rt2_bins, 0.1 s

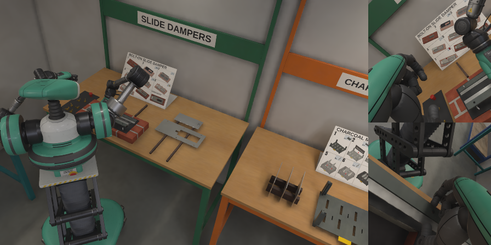R 367 -261 85, 9 -3 -100, -65 75 -8, 17, tips 17 24 107, 17 69 108, 6 44 68, -10 42 60, -22 40 55. L 425 -85 315, 20 -28 -94, -56 76 -34, 28, tips 16 -17 107, 16 -77 108, 6 -43 74, -10 -40 66, -22 -39 59. Base. Camera -1190 -127 1397, 69 -30 -66, -33 -94 8

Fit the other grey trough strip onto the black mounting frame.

0 128 128 128 128 128 128 249 128 128 128 128 128 128 128 128 128 128 128 128 128 128 128 127 127 128 128 128 128 178 128 128 128 128 128 128 128 128 128 128 128 128 128 128 128 128 129 129
